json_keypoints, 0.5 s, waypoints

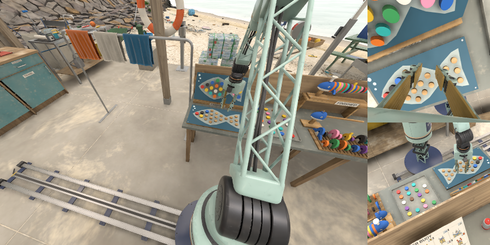R 607 -513 91, 1 1 -100, -95 -32 -1, 46. Base. Camera 50 173 772, 60 -32 -73, -46 -89 0
{"arm": {"points": [605.5, -514.7, 210.8, 638.0, -502.6, 91.2, 575.2, -524.1, 90.4]}, "base": [0.0, 0.0, 0.000]}

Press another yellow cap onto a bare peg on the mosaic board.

{"arm": {"points": [500.0, -669.0, 210.3, 531.6, -658.2, 90.4, 468.8, -679.5, 90.3]}}
